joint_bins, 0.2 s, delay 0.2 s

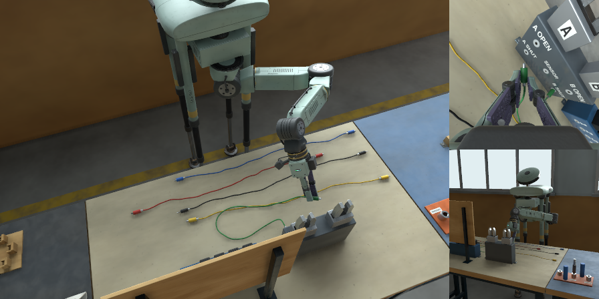R joints -66 94 74 119 -70 -85 -103, 774 71 116, 57 9 -82, 65 -65 39, 13. Torso joints 604. Base. Camera 1176 -351 1099, -57 19 -80, 37 93 -4

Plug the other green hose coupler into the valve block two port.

140 132 129 134 130 132 133 0 127 128 128 128
